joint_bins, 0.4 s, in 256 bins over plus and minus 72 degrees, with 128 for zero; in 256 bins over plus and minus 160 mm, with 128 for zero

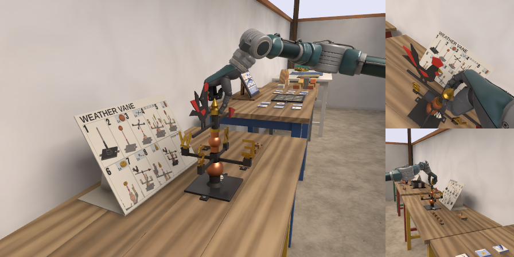R joints 101 22 -89 68 75 -66 55, 719 -10 255, 2 20 -98, 100 -3 1, 20, tips 16 30 123, 24 65 125, 6 65 125, -10 40 63, -21 39 57. Torso joints 609. Base. Camera 572 777 429, 26 -93 -28, -96 -26 -2

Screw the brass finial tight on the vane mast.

134 109 117 119 113 93 199 15 127 128 128 128 127 127 128 128 128 128 128 125 128 129 126 128 128 128 128
